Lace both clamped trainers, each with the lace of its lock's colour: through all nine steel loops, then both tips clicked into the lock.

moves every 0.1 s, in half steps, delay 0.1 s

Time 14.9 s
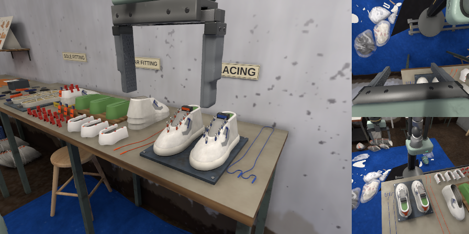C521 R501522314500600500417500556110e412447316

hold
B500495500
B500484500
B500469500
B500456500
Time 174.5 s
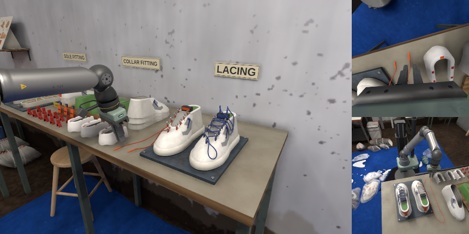C521 R456591417514598515429500570013e392535337

R497526495500498500500
R500524498
R500516500
R500510500
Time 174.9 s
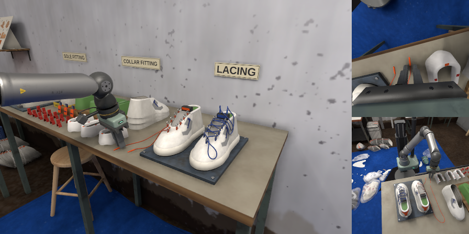C521 R456596416514598515428500570013e391535337

hold
hold
R500500500500500500488
hold
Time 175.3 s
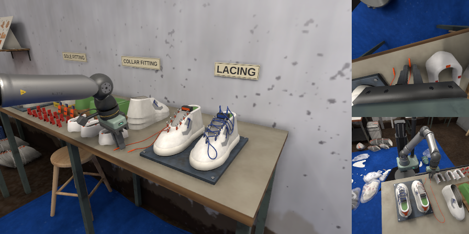C521 R456597416514598515428500570013e391535337

hold
hold
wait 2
R495474495
R495446486503498497500e497488477
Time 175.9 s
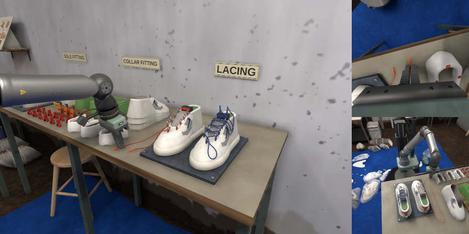C521 R455597416514598515428500570004e391535337

R511418482513482487500e498472442
R530408478525464475500e504458408
R548420473530454468500e516452393
R558444475528446468500e535454399
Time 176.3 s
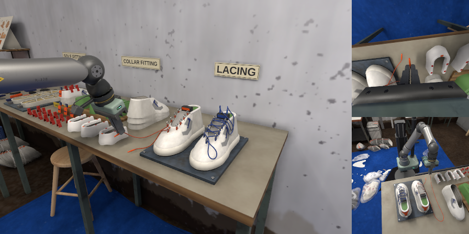C521 R459579412522592531416501555004e391529324

R566474500513438472500e581456437
R572496526496432474500e627460475
R566502535491434477500e629472494
R550496524494442482500e580490511
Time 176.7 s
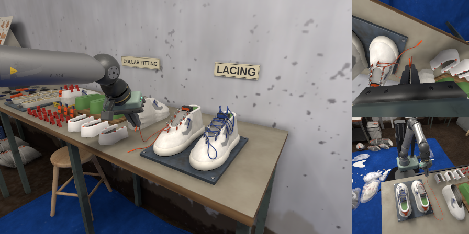C521 R474574414520586548402517510004e409520310

R538496520494448484500e531504534
R535500517494448484500e511510548
R534496504492434482500e524508539
R531488491492416482500e538506528
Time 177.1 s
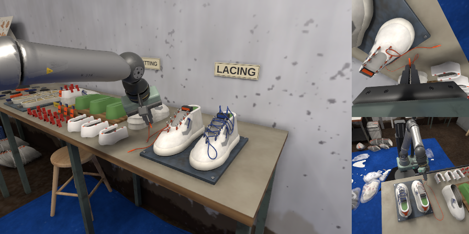C521 R483574418510586550410529468004e420519316

R529480482492408482500e541508535
R533480481494410482500e540516549
R545488486499424494500e550526566
R553498492502442507500e564534575
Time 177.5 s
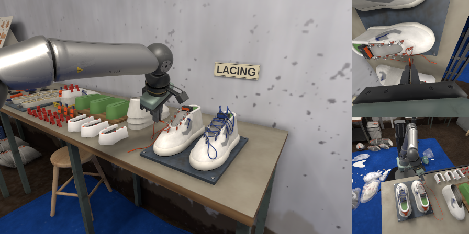C521 R490569414489588545453536419004e428522325

R540512497502466509500
R518520500
R504514501
hold
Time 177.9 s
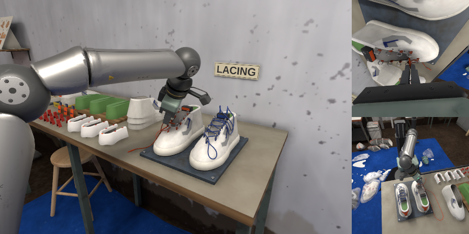C521 R497572414475587542470535411004e438527336

hold
hold
R502500499
R504502499
R509502498
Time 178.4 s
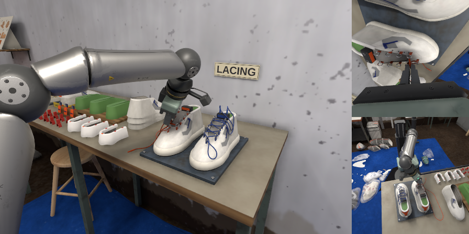C521 R497572414476587542470535411004e438527336

R511502498
R513502497499506494500
R513506499497514487500
R515506499492528475500
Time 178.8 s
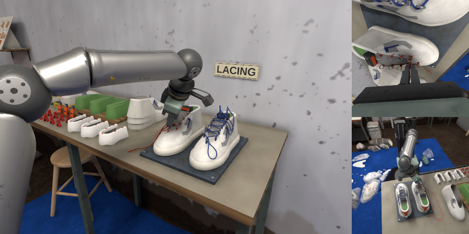C521 R499573413480588543468535412004e438527336

R516506500487538468500
R513502499490534475500e453496497
R508502500494526484510
R504502501496514493509
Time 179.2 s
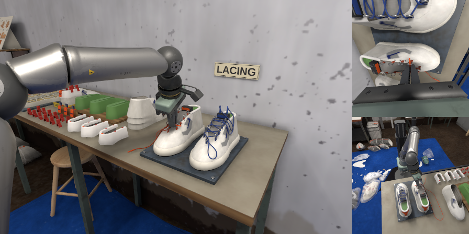C521 R503574413506592538454536419004e430525334

R500500500
hold
R498496500
R497488497
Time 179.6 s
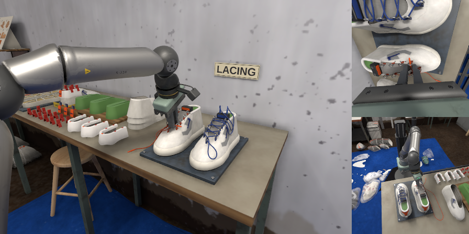C521 R503574413510593536451536420013e427525334

R496478493502500500500
R505478487506500510500
R516484483510500517500
R520492484
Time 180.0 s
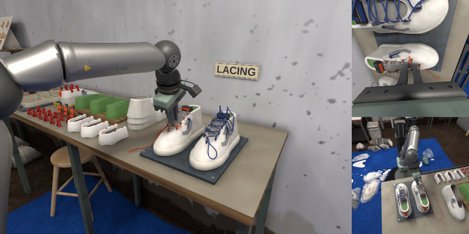C521 R503570411505592539450536422013e429525332

R511500490
R504504499500500502500
hold
R500500500
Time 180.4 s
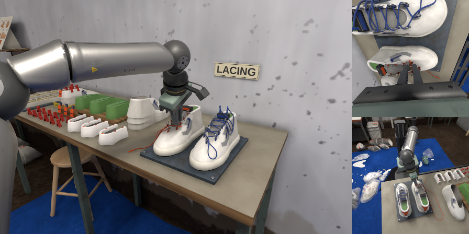C521 R506570409502591541448536422013e432524332

hold
R502502499501500502500
R509512498511494515500
R515520497519488525500
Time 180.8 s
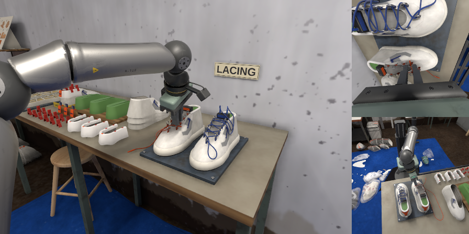C521 R506570409500591542448536422013e432524332

R518526502514490520500
R508528508
R502522509
R503510503500500498488
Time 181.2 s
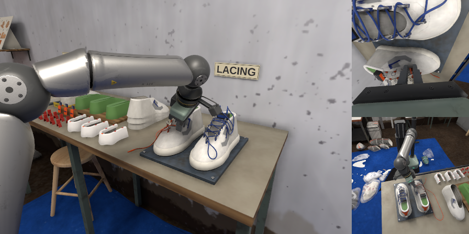C521 R508576410487586549448536422013e439526334

R502504500
R500502500
hold
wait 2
R513500491
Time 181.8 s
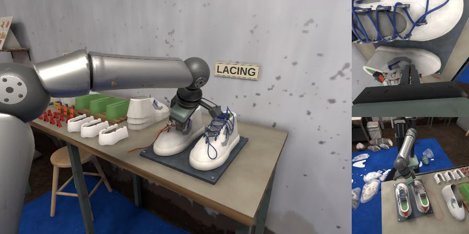C521 R509577410488586549449537422004e439526335

R528496480498508501500e507504506
R534484471496538501500e485496494
R527474472495572503500e460486478
R505472481499592514500e445482472
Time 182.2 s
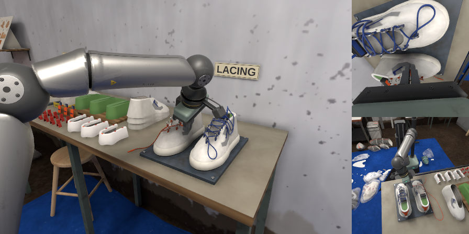C521 R514574406497587549434534434004e438526334

R483478496505600524500e439488479
R470484505509602529500e432498494
R464488512511604531500e426512517
R463494518513604532500e425526539
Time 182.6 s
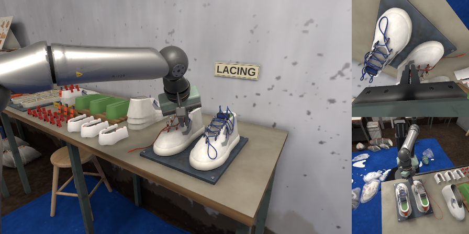C521 R511570405517587547402519501004e425524330

R464498522515602532500e429538557
R462500528519600533500e435548564
R461502534521600534500e443554566
R458502539521600534500e453560567
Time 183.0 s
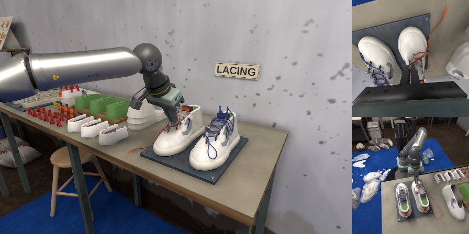C521 R502569410529587539430492571004e409532341

R454504546521598532500e464562565
R449514558521592534500e477562560
R444522569519582533500e491556555
R432530576514560528500e490546541
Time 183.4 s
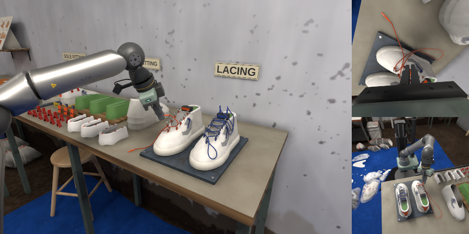C521 R491571421532590530498469595004e401545355

R415532578511536523500e484536525
R397524578505510514500e475526510
R385512575501488506500e471516501
R397508559499480504500e476510496
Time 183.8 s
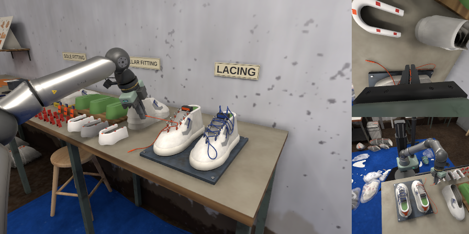C521 R471577439525593528522466592004e397554362

R427512536497478503500e484504496
R473518491484466496500e493496494
R518526451468454486500e499494494
R546534423463450483500e498492493
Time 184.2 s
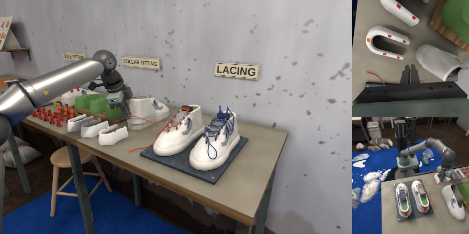C521 R459580442521595525500475597004e393555361

R552544412463446483500e489490487
R546552421474436488500e484478471
R534558438485428492500e487466460
R513546456495442495500e487466460
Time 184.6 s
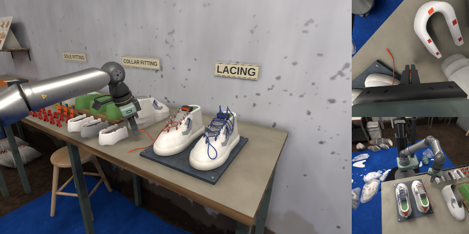C521 R469591425523596514454498589004e391552357

R495530470499462498500e486476466
R484516480498482500500
R484506488500496500510
R491500496500500500509
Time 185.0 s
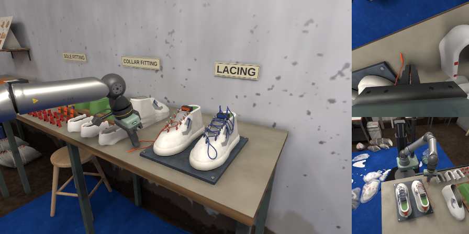C521 R468596419521596518434500575004e388546350

hold
hold
R500498500498500501500
R500486500491500512500
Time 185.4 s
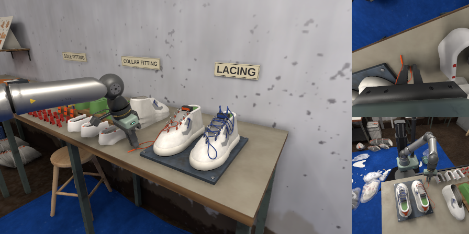C521 R468596418520596518434500575013e387546349

R503472503483500519500
R522472518492500508500
R535482533505500497500
R527490523505500495500
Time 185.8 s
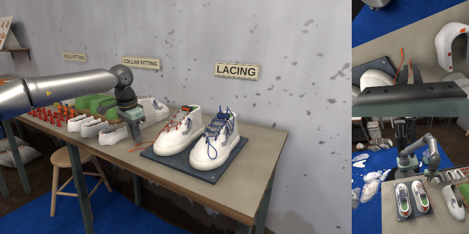C521 R471591421514598512434500575013e396545353

R510496509503500497500
hold
hold
R498514500500496500500
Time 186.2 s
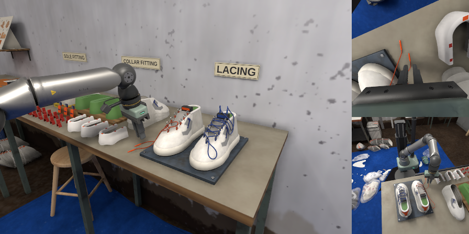C521 R473591423515598514434500575013e398545354

R498526500500492500500e491506502
R498528500500494500500
R500524500
R500516500
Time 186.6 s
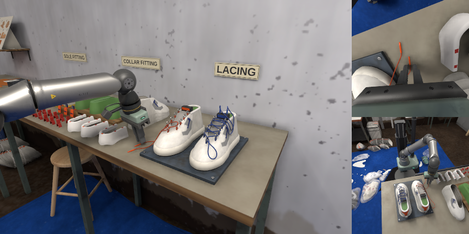C521 R473596423515598514431500572013e397546355

R500508500
hold
hold
R500500500500500500488
hold
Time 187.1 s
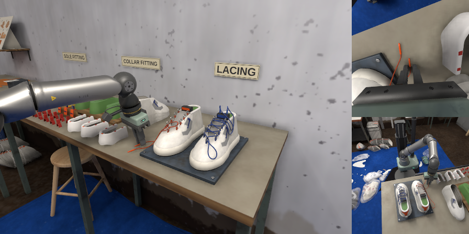C521 R473597423515598514431500572013e396547355

hold
hold
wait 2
R500474500
R504446501502500499500
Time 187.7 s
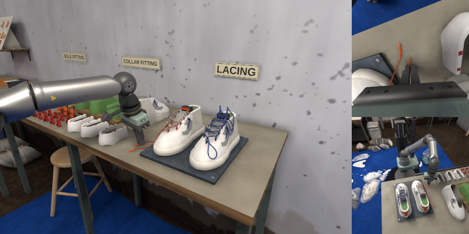C521 R473597423515598514431500572004e396547355

R522430512515500489500e504484484
R541428524529498480500e496484481
R561430527537498474500e499482479
R576436518537496474500e506478477
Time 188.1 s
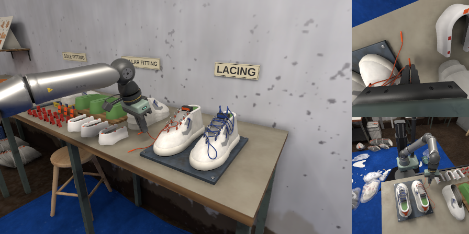C521 R477583426522594525430497572004e397543352

R568446484521482480500e521464466
R555456443502476490500e531456456
R557474436503510503500e523478481
R562492447513554515500e510510517
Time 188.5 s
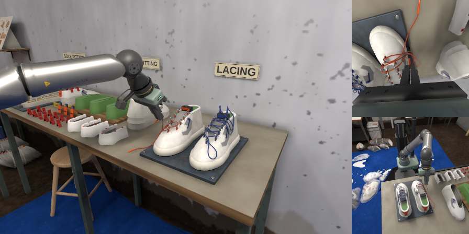C521 R492571422530585543423496563004e402536345

R546498470518578519500e496534542
R528496486518584519500e489546555
R515496497520586519500e492552560
R513496499520588519500e502554558
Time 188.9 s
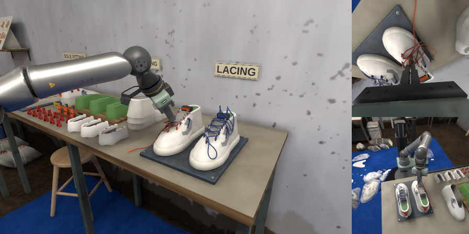C521 R502569415540585535465479591004e402541352

R513496499517590514500e512558559
R515498497514590510500e523558559
R515498497511590507500e537558558
R511500498507586506500e549550551
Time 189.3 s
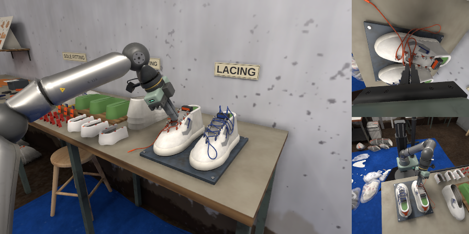C521 R505568414548586516532466588004e404554365

R507508504503554503500
R505512505502520500500
R501508504
R500504502
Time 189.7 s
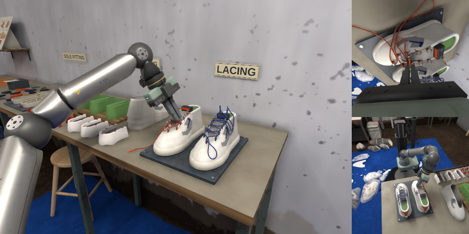C521 R507570414549587498566464566004e411561372

hold
hold
R498500501
R495500503
R494502507
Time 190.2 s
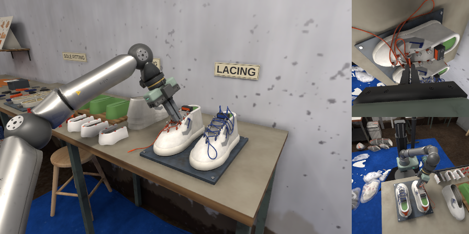C521 R507570415549587498566464566004e411562372

R494502509502498500500
R493502511503488503500
R495502511507480506500
R498504510508474508500
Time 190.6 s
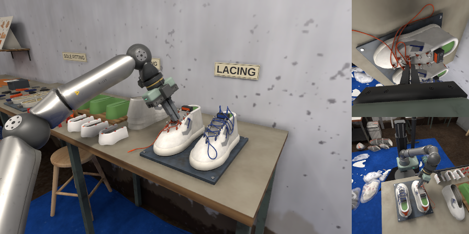C521 R505571417548588501563464568004e410561372

R498504508510472511500
R498502508508480508500
R499502504503490505510
R497502503501496502509
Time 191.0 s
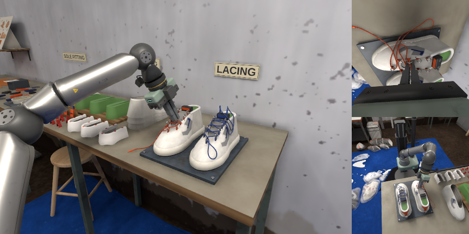C521 R505571418541590515553463577004e409555368

R500500500
hold
R500498498
R499488496
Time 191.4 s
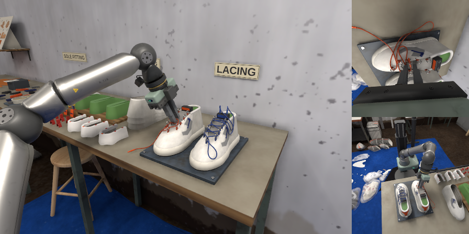C521 R504572419540590516552463577013e410554367

R493478494e504496499
R481478502501498502500
R470486513502498507500
R474494514503498505500
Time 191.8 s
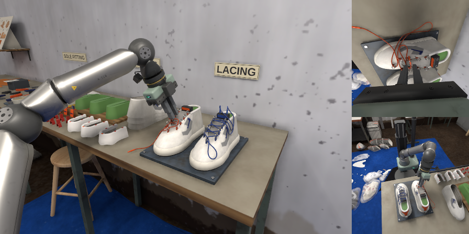C521 R502568418539591517552463577013e410554366

R485502511
hold
hold
R500500500
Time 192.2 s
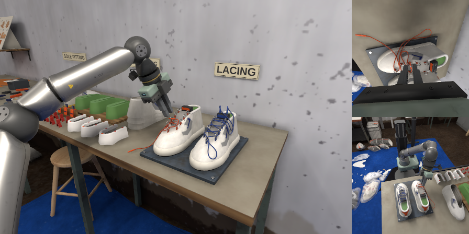C521 R499567421537591518552463577013e408553366

hold
hold
hold
hold
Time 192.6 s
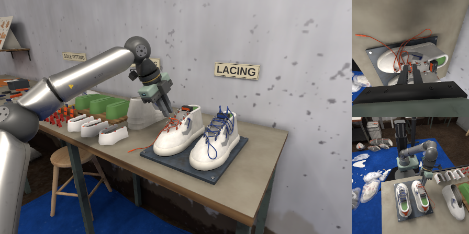C521 R499567421537591518552463577013e409553366

hold
hold
hold
R494504507504496507500
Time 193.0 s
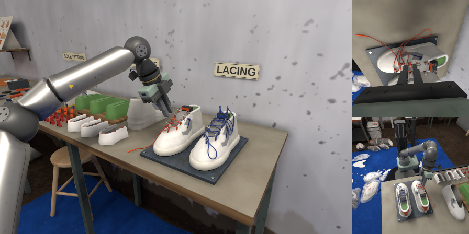C521 R499567421537591518552463577013e409553366

R490510514509494514500
R497520514508496510500
R503528511
R504522507
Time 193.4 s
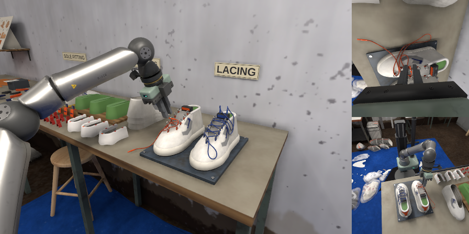C521 R498570423530592523552463577013e410551365

R503510503
hold
hold
R500500502500500500488
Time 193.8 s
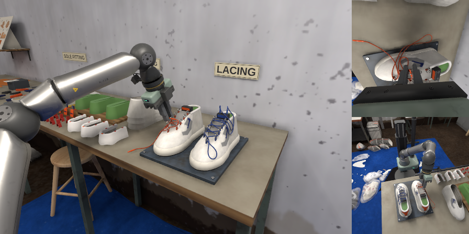C521 R498573424530592524552463577013e409552365

hold
hold
hold
hold
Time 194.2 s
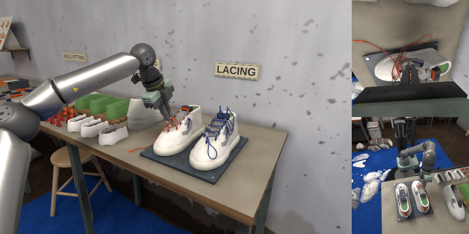C521 R498573424530592524552463577003e410552365

hold
R488500507e495506505
R472498514500498500500e487508503
R450490519497486497500e473500491
R430480518495472495500e462490480
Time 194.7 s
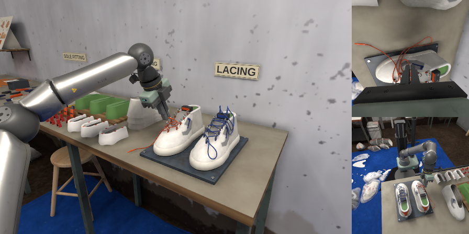C521 R495573426530592524551463578003e408553366

R406474516496462499500e452480468
R389470514497458503500e455472458
R378470520499462512500e467472459
R376474527501468521500e481476467
